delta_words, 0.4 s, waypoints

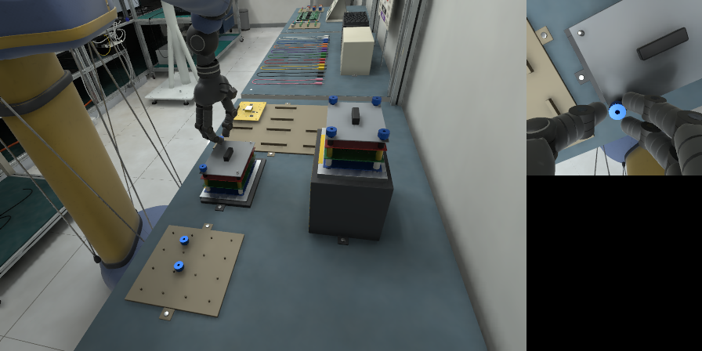R -158 430 749, 0 100 0, -65 0 -76, 16, tips 0 -20 177, 15 18 178, -15 19 179. Base. Camera 538, -4 62 78, 100 7 0

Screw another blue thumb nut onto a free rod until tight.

R left 3 down 2 away 1 ccw 45 close 7t500506499i500496500m500494499 B500500500
